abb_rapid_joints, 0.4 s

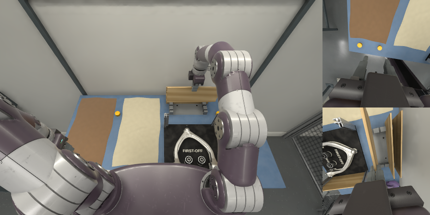R joints -1 47 13 66 0 55 -90, 570 -182 255, -1 0 -100, 100 1 -1, 5. L joints 54 -8 47 112 0 29 -54, 217 405 267, 0 0 -100, 0 -100 0, 48. Torso joints 828. Base. Head 0 56. Camera 14 1 892, 56 0 -83, 0 -100 0
T_ROB_R: MoveAbsJ [-0.7,46.8,13.1,65.9,0.3,54.8,-89.9], vmax, fine, tool0;
T_ROB_R: g_MoveTo 5.2;
T_ROB_L: MoveAbsJ [54.1,-8.3,46.9,112.1,-0.4,29.3,-54.1], vmax, fine, tool0;
T_ROB_L: g_MoveTo 47.9;
Set_torso [828.1];
Set_base [0.0,0.0,0.0];
Set_head [0.0,56.0];

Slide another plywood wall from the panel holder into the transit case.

T_ROB_R: MoveAbsJ [-1.5,37.2,13.5,74.7,0.3,55.4,-84.9], vmax, fine, tool0;
T_ROB_R: g_MoveTo 0.3;
Set_base [-0.1,-0.1,0.0];
